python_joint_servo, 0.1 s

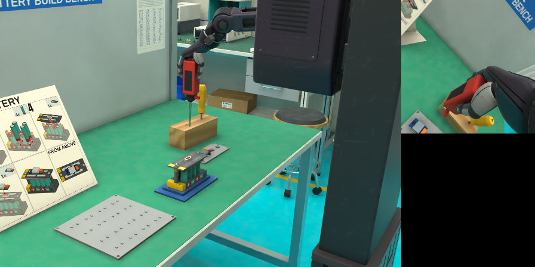R joints 53 69 -62 96 63 -50 23, 529 -343 266, 0 -1 -100, 99 12 0, 35, tips 12 16 105, 20 64 105, 4 64 105, -11 64 103, -23 59 92. Torso joints 834. Base. Camera -261 820 605, 51 -79 -35, -83 -55 3
arm.servo_j([0.932, 1.210, -1.083, 1.673, 1.093, -0.867, 0.401])
arm.gripper.move(0.035)
arm.move_thumb(0.012, 0.016, 0.105)
arm.move_index(0.020, 0.064, 0.105)
arm.move_middle(0.004, 0.064, 0.105)
arm.move_ring(-0.011, 0.064, 0.103)
arm.move_little(-0.023, 0.059, 0.092)
torso.move(0.834)
base.move(0.000, 0.000, 0.000)

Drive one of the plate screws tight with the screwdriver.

arm.servo_j([0.886, 1.272, -1.087, 1.881, 1.063, -0.867, 0.454])
arm.gripper.move(0.021)
arm.move_thumb(0.017, 0.061, 0.082)
arm.move_index(0.017, 0.035, 0.095)
arm.move_middle(0.003, 0.048, 0.100)
arm.move_ring(-0.010, 0.056, 0.101)
